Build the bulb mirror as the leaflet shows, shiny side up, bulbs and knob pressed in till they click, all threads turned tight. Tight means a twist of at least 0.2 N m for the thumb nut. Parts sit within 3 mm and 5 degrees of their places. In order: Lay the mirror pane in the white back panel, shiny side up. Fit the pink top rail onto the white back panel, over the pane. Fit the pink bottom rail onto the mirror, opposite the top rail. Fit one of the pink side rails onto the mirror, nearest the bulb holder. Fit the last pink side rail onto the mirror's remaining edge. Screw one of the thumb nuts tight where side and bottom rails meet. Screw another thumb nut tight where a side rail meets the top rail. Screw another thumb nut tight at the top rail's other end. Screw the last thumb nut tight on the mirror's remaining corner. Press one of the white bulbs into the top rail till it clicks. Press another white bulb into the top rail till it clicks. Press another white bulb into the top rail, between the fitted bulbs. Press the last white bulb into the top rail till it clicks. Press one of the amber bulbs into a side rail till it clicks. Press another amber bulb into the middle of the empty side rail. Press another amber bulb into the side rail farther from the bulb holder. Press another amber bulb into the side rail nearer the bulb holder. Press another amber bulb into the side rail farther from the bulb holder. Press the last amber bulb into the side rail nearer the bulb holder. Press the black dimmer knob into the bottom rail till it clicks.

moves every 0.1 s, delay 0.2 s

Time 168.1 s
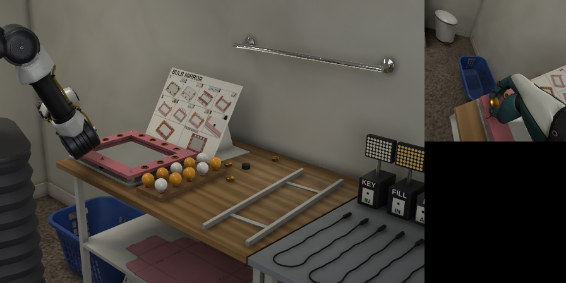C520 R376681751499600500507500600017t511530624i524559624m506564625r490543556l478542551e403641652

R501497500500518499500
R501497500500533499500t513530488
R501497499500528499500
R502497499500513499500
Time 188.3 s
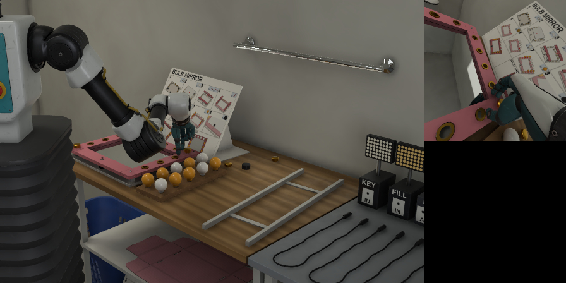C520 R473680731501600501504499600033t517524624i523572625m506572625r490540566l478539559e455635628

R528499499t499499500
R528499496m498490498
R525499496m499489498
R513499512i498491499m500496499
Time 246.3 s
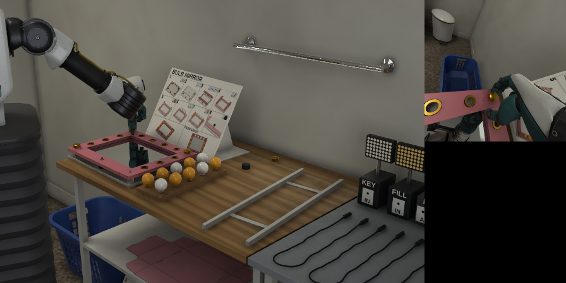C520 R425680790499600500490500599039t515523624i526580626m506574626r490541566l479539560e435621686

R480498524i500497500
R474498508i500501500
R474498499
R473497497
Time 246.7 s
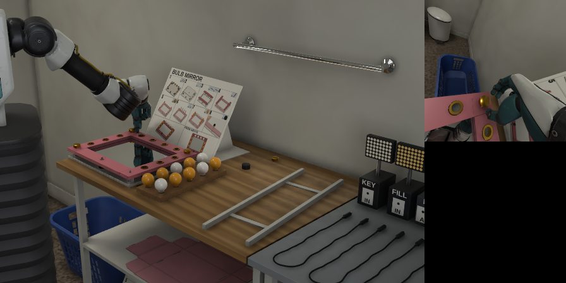C520 R426680797499600500490500600033t515522624i524569625m506570625r490541566l479539560e428624693

R479497484t506507500
R489498469t504507499
R504499474t501502500
R515498490t499500500
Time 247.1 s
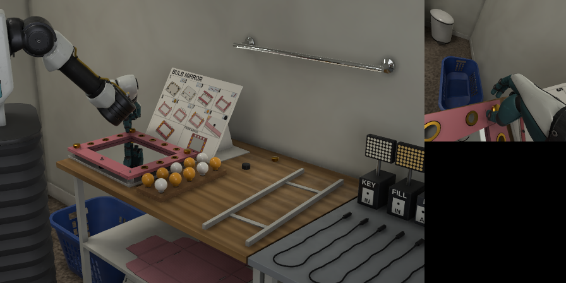C520 R416680793500600500490500600034t515522624i524571625m506571625r490541566l479539560e428627687

R523499501m500499500
R529500502t499499500
R530501500m498490498
R527500498m498488498
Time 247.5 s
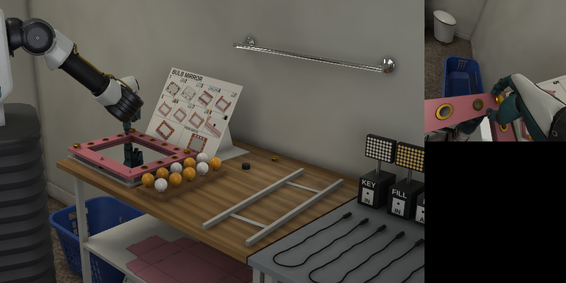C520 R419680789499600501489499599038t515523624i524571625m508580627r490541566l479539560e433623685

R515499504i498490499m499494499
R499498512i499490499m500499500
R483498512i500496500m501502500
R475498505i500501500m501503500
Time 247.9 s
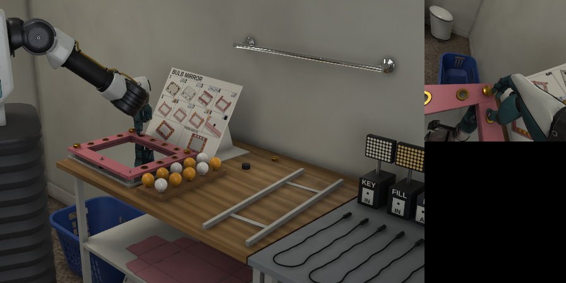C520 R430680791500600500490500600033t515522624i524572625m506569625r490541566l479539560e434621688

R480498500
hold
hold
hold
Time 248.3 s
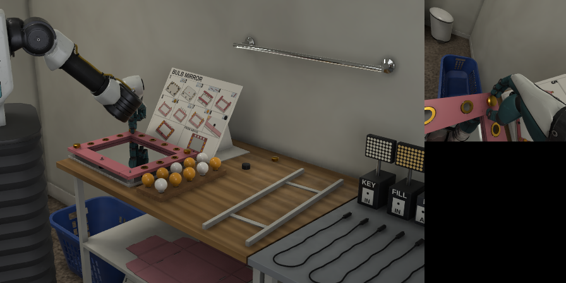C520 R422680793500600500490500600034t515522624i524571625m507571625r490541566l479539560e430625689

hold
R499499499t500505500i500496500m500496500
R499500500
Rt500505500i500496500m500496500
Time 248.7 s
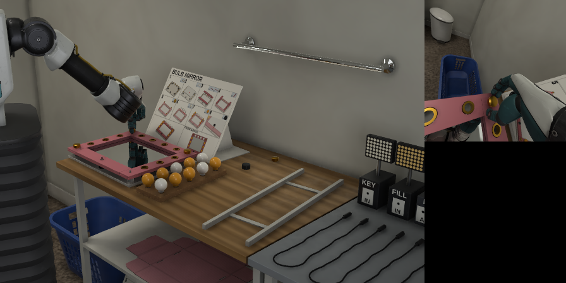C520 R422680793500600500490500600034t515522624i524572625m507571625r490541566l479539560e430624689

Rt500504500i500496500m500496500
Rt500504500i500496500m500496500
Rt500501500i500496500m500496500
R499499499500501500500i500501500m499500500
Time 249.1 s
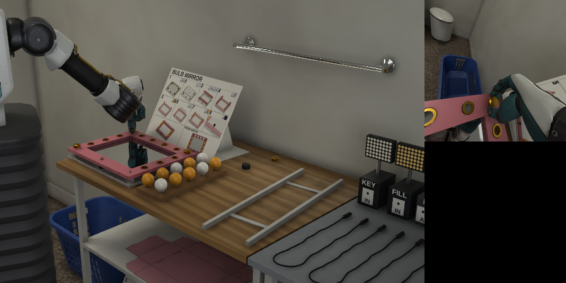C520 R422680794500600500490500600024t515528624i524566625m507566625r490541566l479539560e429625689

Rt501511497i499496499m499495498r500500499l500500499
R499499499500503500500t502523493i498491497m499491496r500500497l500500497
R499498499500506500500t503530488i498486495m500486494l501500497
R499498499500514500500t503528489i498486495r500500497
R499497500500520499500t501520493i499489497m500490496r500500497l501501498
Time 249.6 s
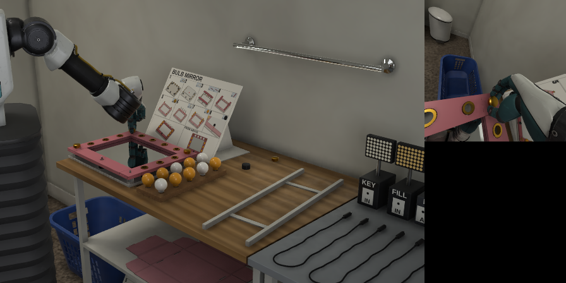C520 R422681793500600500493500600019t516530624i523565625m506565625r490541564l479539558e429625689

R499497500500516499500t501518494i498490498l500500498
Rr500500497l500500498
R500497500500502500500i498491497r500500497l500500498
hold
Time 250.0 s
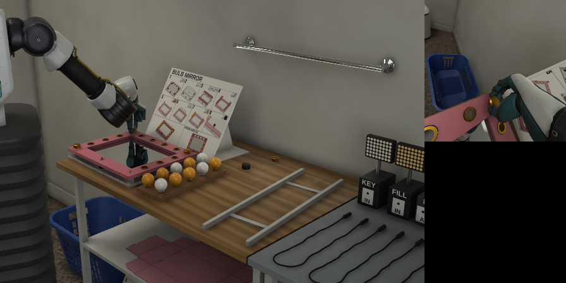C520 R422681793500600500513500599018t515531624i524564625m506565625r490541561l479540555e425629689

Rt503522492i498489496m500489496r500501497l500501498
Rt503525490i498488496m500488495l500501498
Rt504528489i498487496m499487495
Rr500501499l500501499
Rl500501499
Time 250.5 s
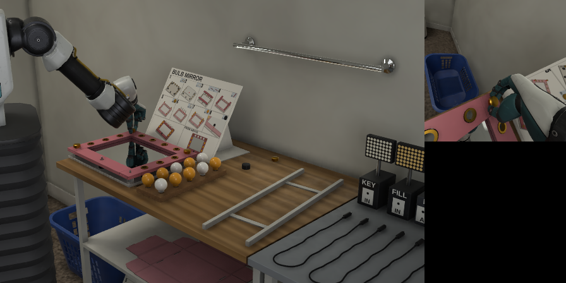C520 R422681794500600500515500599018t515531624i524563625m506564625r490541557l478541552e425629689

R500497499500509500500r499501499
R500497499500526500500
R500497500500530499500
R500497500500519499500t503524491i498489496m501489496r500501499
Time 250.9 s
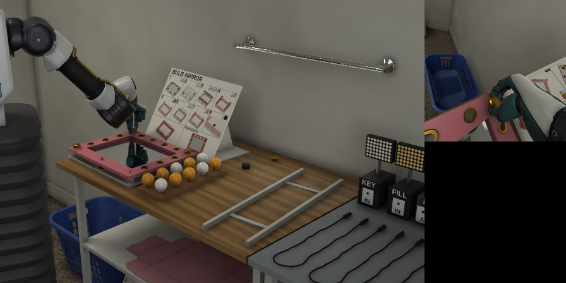C520 R422681793499600500523500597017t515531624i524563625m505564625r490542556l478542551e422631689

Rt503521493i498491497m501491497
R500497499t504524491i498490496m500489495
Rt504527490i497488496m499488495
Rt504528488m499487494
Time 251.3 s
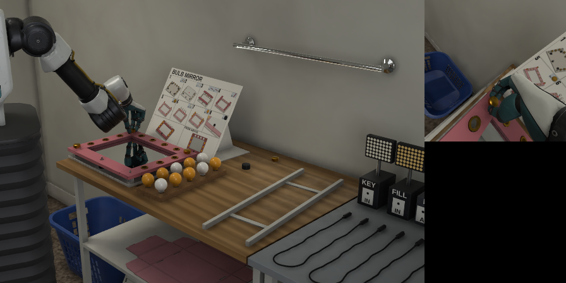C520 R422681794500600500545500589018t514531624i524563625m506564625r490543556l478542551e417633690

Rt504528489i497487496
hold
hold
R501497499500521500500
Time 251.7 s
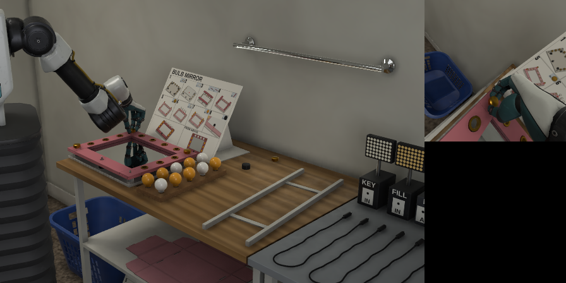C520 R422681794500600500545500589017t515531624i524563625m505564625r490543555l478542551e417633690

R501497499500543500500
R500497500499555499500
R500497500499553499500
R500496499499535499500
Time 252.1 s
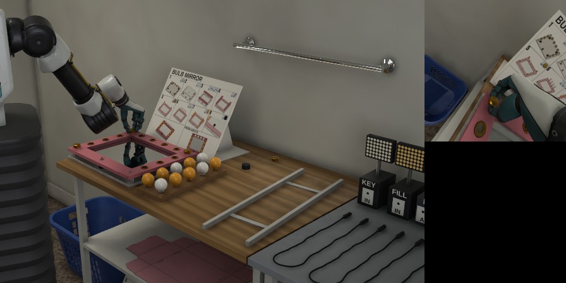C520 R422681794499600500580501560018t514531624i524563625m505564625r490543555l478542551e405636697

R500496498500515499500
Rt510528489
hold
Rt511528489
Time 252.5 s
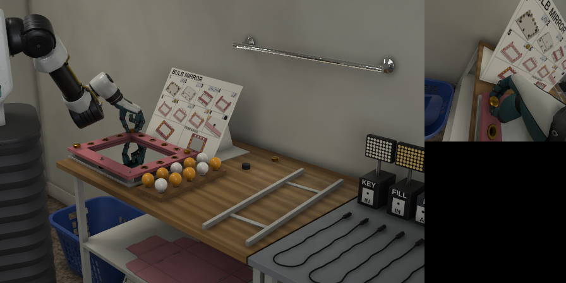C520 R422681794500600500595500532017t510531624i524562625m506564625r490543555l478542551e398635704

hold
hold
R500496499500503500500
R500497499500518500500t511528489i497487495
